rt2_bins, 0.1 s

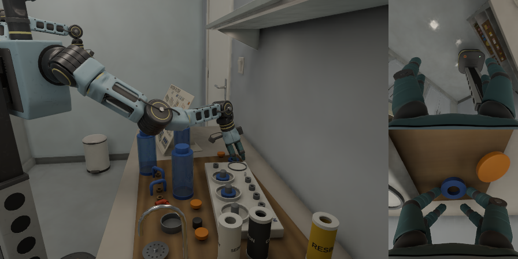R 550 -555 29, 21 -26 -94, 77 64 0, 43, tips 18 -29 132, 19 30 131, -19 22 131, -19 -22 131. L 447 320 325, 0 0 -100, 0 -100 0, 112, tips 19 66 131, 19 -66 131, -19 -66 131, -19 66 131. Base. Camera -353 -934 470, 79 52 -32, 55 -83 0

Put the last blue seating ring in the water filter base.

0 128 128 128 128 128 128 196 127 132 127 128 123 126 128 123 126 128 133 126 128 128 128 128 128 128 0 128 128 128 128 128 128 128 128 128 128 128 128 128 128 128
